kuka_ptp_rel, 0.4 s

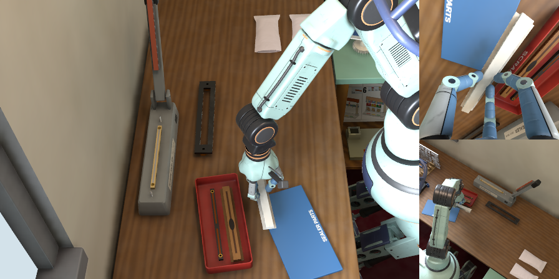R joints -26 10 121 -6 39 19, 330 172 70, -2 1 -100, 98 21 -1, 21, tips 0 -21 147, 14 10 145, -14 10 145. Torso joints 165. Base. Camera 287 1017 1317, 12 -62 -77, -99 -9 -8

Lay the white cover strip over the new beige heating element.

PTP_REL {A1 8.38, A2 5.95, A3 -14.23, A4 3.35, A5 8.30, A6 -8.53}
GRIP(6.1)
